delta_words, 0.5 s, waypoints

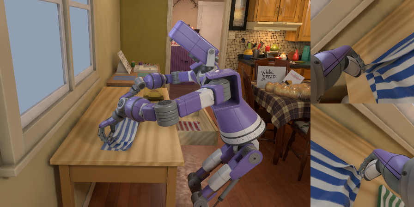R -201 595 1718, 0 100 0, -100 0 10, 0, tips 15 46 121, 21 57 125, 5 54 124, -13 53 122. L -237 591 1238, -1 100 0, 99 1 -12, 0, tips 16 -44 122, 20 -58 125, 4 -57 124, -13 -54 122. Base. Camera 1450, 1 30 95, 100 -2 0

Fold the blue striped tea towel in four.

R right 13 up 26 away 11 cw 1 tipright 1t502507497i499492497m500499499r500501500 L right 10 up 23 near 10 tipaway 0t501490496i500511497m500503499r500501500 B500500500
